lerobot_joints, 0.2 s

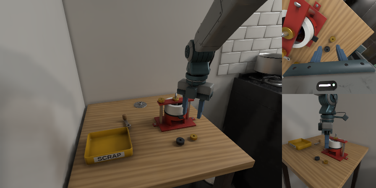R joints 15 25 1 101 -1 54 37, 544 -120 114, 0 0 -100, -76 -65 0, 43. Torso joints 453. Camera 123 159 407, 90 -18 -41, -22 -98 -4
{"j1.pos": 14.9, "j2.pos": 24.8, "j3.pos": 1.5, "j4.pos": 101.3, "j5.pos": -1.1, "j6.pos": 54.0, "j7.pos": 36.9, "grip.pos": 39, "t1.pos": 452.9}

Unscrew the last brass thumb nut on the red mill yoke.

{"j1.pos": 8.3, "j2.pos": 25.3, "j3.pos": -4.0, "j4.pos": 95.0, "j5.pos": 1.8, "j6.pos": 59.9, "j7.pos": 62.9, "grip.pos": 39, "t1.pos": 452.9}
